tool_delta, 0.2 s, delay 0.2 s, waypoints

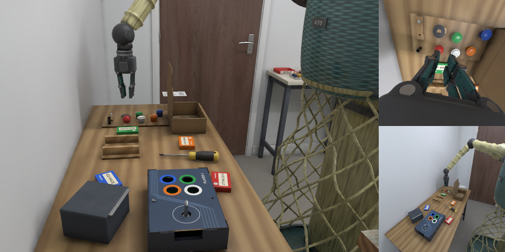R -245 354 1197, 3 100 -5, 100 -3 0, 20. Base. Camera 495, 1 38 92, 100 -3 0

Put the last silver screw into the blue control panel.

R501493504 B500500500
